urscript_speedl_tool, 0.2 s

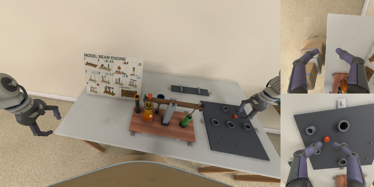R 578 537 280, 0 100 -1, -33 -1 -94, 29, tips 0 -23 146, 0 23 147. L -373 433 173, 0 100 0, 7 0 100, 47, tips 0 32 146, 0 -31 147. Base. Head 0 52. Camera 1386, 0 79 62, 100 0 0

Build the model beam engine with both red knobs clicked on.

speedl(in_tool([0.006, 0.000, 0.038, -0.04, -0.02, 0.00]), a=5) # right
rq_move(196) # right
set_thumb([0.000, 0.000, 0.000]) # right
set_index([0.000, 0.000, 0.000]) # right
speedl(in_tool([0.000, 0.000, 0.000, 0.00, 0.00, 0.00]), a=5) # left
rq_move(161) # left
set_thumb([0.000, 0.000, 0.000]) # left
set_index([0.000, 0.000, 0.000]) # left
set_base([0.000, 0.000, 0.00])
set_head([0.00, 0.00])
